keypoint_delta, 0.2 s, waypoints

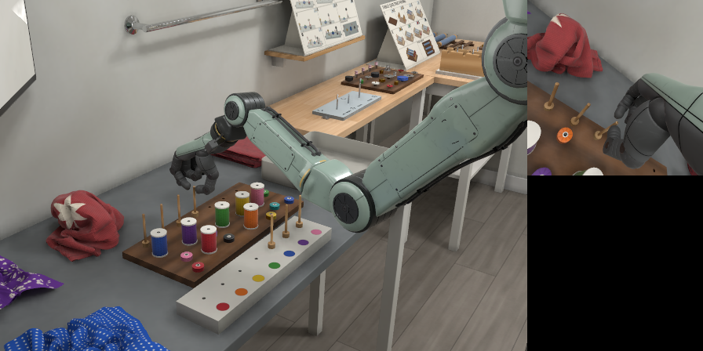R -158 623 1276, -4 100 2, -82 -5 57, 6, tips 22 39 128, 24 75 131, 8 52 90, -14 48 80. Base. Camera 701, 0 41 91, 100 -1 0

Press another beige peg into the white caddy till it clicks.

R502505499502501499495500504t500499500i500500499m500500500r500500500 B500500500
